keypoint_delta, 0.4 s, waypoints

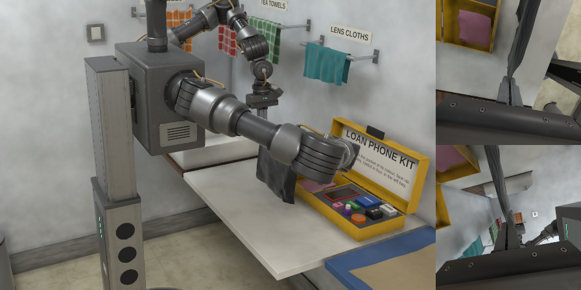R 268 611 1417, -42 23 88, -90 0 -44, 2. L 168 617 1626, 5 99 -11, -90 0 -44, 2. Base. Camera 1648, 0 39 92, 100 -1 0

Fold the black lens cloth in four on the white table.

R480537491496506496504506500 L479540492506500498498500494 B500500500
